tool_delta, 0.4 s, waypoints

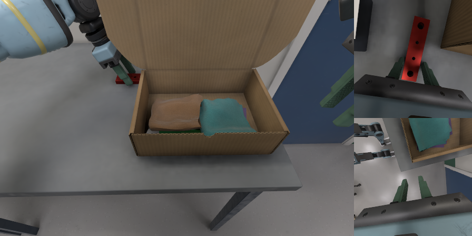R 248 195 181, -8 100 0, 1 0 100, 28. L -149 330 451, 35 94 0, 0 0 -100, 47. Base. Head 0 50. Camera 349, 0 77 64, 100 0 0

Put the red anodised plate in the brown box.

R501500500499500500500 L499500496500499500453 B500500500
